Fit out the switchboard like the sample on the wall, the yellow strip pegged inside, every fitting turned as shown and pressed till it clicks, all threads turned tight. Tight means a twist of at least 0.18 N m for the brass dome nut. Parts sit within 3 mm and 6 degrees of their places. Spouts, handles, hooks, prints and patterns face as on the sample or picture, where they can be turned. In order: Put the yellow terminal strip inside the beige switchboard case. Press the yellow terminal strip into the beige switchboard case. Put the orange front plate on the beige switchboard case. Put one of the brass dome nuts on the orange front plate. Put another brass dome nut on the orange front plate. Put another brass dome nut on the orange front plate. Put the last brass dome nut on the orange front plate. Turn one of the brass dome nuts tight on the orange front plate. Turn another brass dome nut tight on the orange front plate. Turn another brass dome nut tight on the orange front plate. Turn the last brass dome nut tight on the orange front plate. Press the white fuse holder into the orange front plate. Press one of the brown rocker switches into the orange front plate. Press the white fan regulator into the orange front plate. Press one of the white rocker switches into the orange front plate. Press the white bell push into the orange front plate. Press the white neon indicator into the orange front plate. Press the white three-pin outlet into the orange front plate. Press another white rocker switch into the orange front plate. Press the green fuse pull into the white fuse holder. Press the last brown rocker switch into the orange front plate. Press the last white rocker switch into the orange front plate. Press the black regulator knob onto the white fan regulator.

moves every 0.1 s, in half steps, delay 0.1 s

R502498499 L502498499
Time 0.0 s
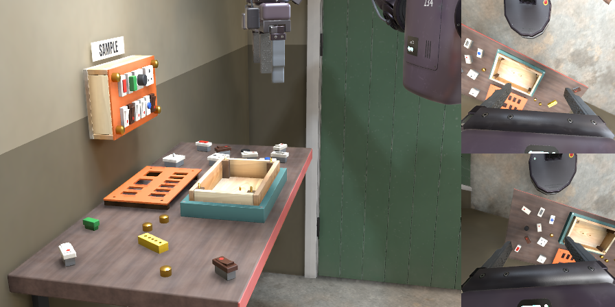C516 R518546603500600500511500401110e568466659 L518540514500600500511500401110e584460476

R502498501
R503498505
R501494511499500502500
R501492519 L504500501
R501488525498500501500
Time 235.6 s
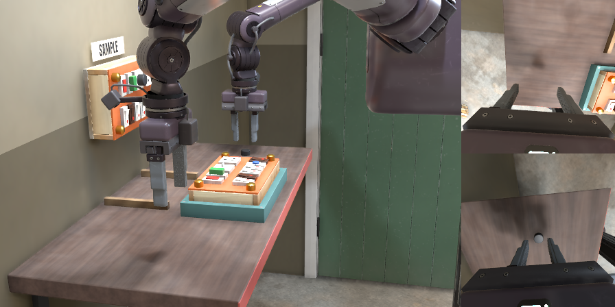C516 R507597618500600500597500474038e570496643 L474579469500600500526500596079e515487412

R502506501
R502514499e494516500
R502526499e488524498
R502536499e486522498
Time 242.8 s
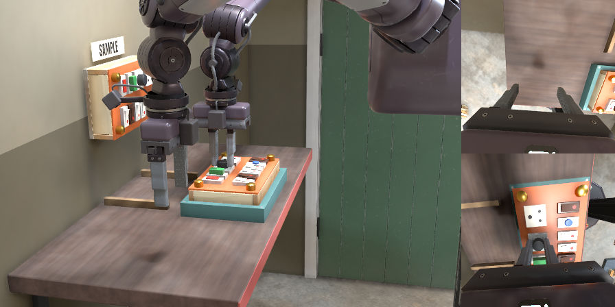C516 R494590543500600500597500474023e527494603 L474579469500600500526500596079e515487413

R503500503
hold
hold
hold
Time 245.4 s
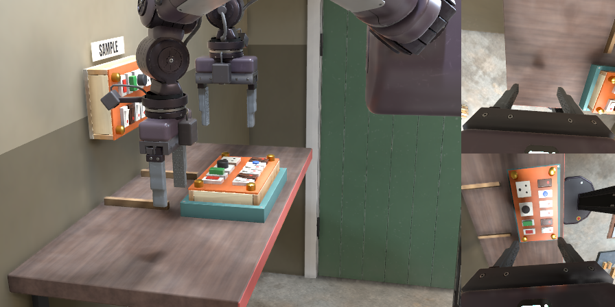C516 R497564525500600500597500474080e531472588 L474579469500600500526500596079e515487412

hold
hold
hold
hold
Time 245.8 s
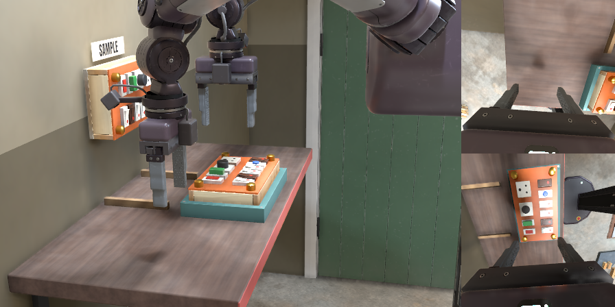C516 R497564525500600500597500474080e531473588 L474579469500600500526500596079e515487412

done
